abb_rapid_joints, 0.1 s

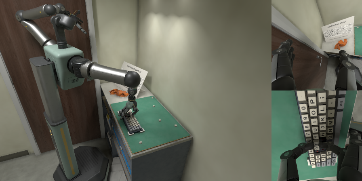R joints 93 70 -122 118 -65 -10 -24, 369 -368 48, -6 1 -100, -93 35 6, 9, tips 0 -15 129, 23 92 138, 0 12 131, -23 91 137. L joints 31 143 50 131 -74 45 -128, 328 244 675, 75 16 -64, -17 -89 -41, 126, tips 0 76 145, 23 -74 147, 0 -74 147, -23 -74 147. Torso joints 845. Base. Camera -322 -1169 871, 59 64 -48, 74 -67 2
T_ROB_R: MoveAbsJ [92.7,69.8,-122.3,117.7,-64.8,-9.9,-24.5], vmax, fine, tool0;
T_ROB_R: g_MoveTo 9.4;
T_ROB_R: Set_thumb [0.0,-15.3,128.8];
T_ROB_R: Set_index [23.0,91.9,137.7];
T_ROB_R: Set_middle [0.0,11.8,130.6];
T_ROB_R: Set_ring [-23.0,91.4,137.5];
T_ROB_L: MoveAbsJ [31.2,143.0,49.7,131.5,-74.3,44.9,-128.1], vmax, fine, tool0;
T_ROB_L: g_MoveTo 126.1;
T_ROB_L: Set_thumb [0.0,75.7,144.9];
T_ROB_L: Set_index [23.0,-74.1,146.5];
T_ROB_L: Set_middle [0.0,-74.1,146.5];
T_ROB_L: Set_ring [-23.0,-74.1,146.5];
Set_torso [844.8];
Set_base [0.0,0.0,0.0];

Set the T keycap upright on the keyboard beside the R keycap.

T_ROB_R: MoveAbsJ [92.4,69.7,-122.4,117.5,-64.4,-10.1,-24.6], vmax, fine, tool0;
T_ROB_R: g_MoveTo 0.0;
T_ROB_R: Set_thumb [0.0,-13.2,127.8];
T_ROB_R: Set_index [23.0,91.8,137.7];
T_ROB_R: Set_middle [0.0,8.8,129.2];
T_ROB_R: Set_ring [-23.0,91.0,137.7];
Set_base [-0.2,-0.1,0.0];
